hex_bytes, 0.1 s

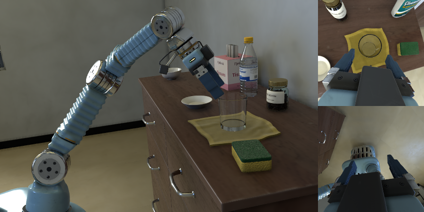R -329 225 411, 0 100 0, -55 0 -83, 94. L 142 231 841, 55 83 -11, -20 0 -98, 94. Camera 354, -3 30 95, 100 9 0

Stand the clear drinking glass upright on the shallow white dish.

8008018008008008000007FE7FD8D5800800800000
